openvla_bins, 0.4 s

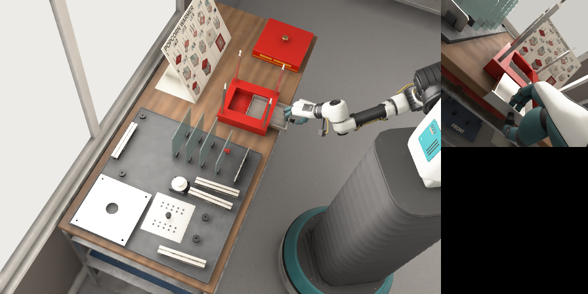R 299 -113 1907, -23 30 93, -90 -43 -8, 30, tips 16 24 125, 25 69 125, 7 69 125, -10 43 57, -22 41 52. Base. Camera 1583, 8 -51 -86

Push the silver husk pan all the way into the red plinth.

125 122 122 126 87 144 134 128 130 128 127 127 128 128 128 128 128 127 132 127 128 131 128 128 128
